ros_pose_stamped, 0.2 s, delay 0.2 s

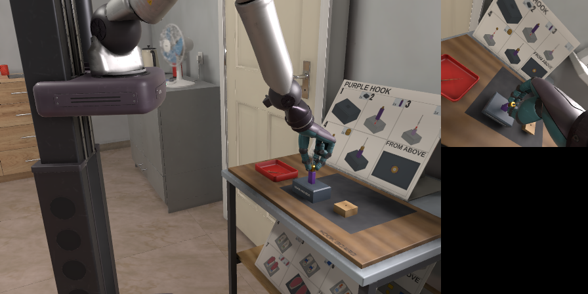R 543 -4 100, -1 1 -100, 90 44 -1, 7, tips 15 36 124, 24 57 125, 6 58 125, -10 43 56, -22 42 51. Base. Camera 274 -898 461, 3 95 -32, 100 -4 -3
pose: {position: {x: 0.5429, y: -0.0035, z: 0.1001}, orientation: {x: -0.530, y: -0.848, z: -0.001, w: 0.007}}
gripper: {position: 0.0071}
thumb: {thumb_x: 0.0152, thumb_y: 0.0356, thumb_z: 0.1239}
index: {index_x: 0.0235, index_y: 0.0573, index_z: 0.1253}
middle: {middle_x: 0.0064, middle_y: 0.0581, middle_z: 0.1247}
ring: {ring_x: -0.0105, ring_y: 0.0433, ring_z: 0.0556}
little: {little_x: -0.0220, little_y: 0.0417, little_z: 0.0508}
base: {forward: 0.0000, left: 0.0000, turn_left: 0.000}

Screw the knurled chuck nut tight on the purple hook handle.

pose: {position: {x: 0.5439, y: -0.0051, z: 0.1009}, orientation: {x: -0.539, y: -0.843, z: 0.001, w: -0.001}}
gripper: {position: 0.0000}
thumb: {thumb_x: 0.0185, thumb_y: 0.0481, thumb_z: 0.1200}
index: {index_x: 0.0216, index_y: 0.0481, index_z: 0.1219}
middle: {middle_x: 0.0063, middle_y: 0.0541, middle_z: 0.1232}
ring: {ring_x: -0.0107, ring_y: 0.0436, ring_z: 0.0553}
little: {little_x: -0.0214, little_y: 0.0414, little_z: 0.0511}
base: {forward: -0.0002, left: 0.0000, turn_left: 0.000}
